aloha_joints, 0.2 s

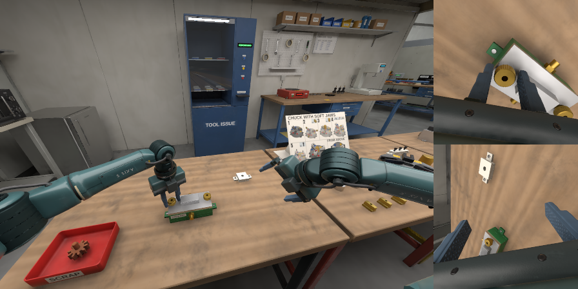R joints 72 84 -70 136 -117 62 114, 435 -286 170, 63 14 -77, -62 -51 -60, 110. L joints 80 18 -82 76 -100 93 82, 524 64 74, -1 0 -100, 43 -90 0, 36. Torso joints 349. Base. Camera 119 -19 506, 87 -18 -46, -21 -98 0
[1.390, 0.312, -1.427, 1.326, -1.752, 1.619, 1.438, 0.33, 1.258, 1.466, -1.224, 2.365, -2.040, 1.089, 1.986, 1.00, 0.349, 0.000, 0.000, 0.000]

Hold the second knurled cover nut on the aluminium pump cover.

[1.373, 0.315, -1.401, 1.331, -1.769, 1.630, 1.911, 0.33, 1.258, 1.466, -1.224, 2.366, -2.040, 1.089, 1.986, 1.00, 0.349, 0.000, 0.000, 0.000]
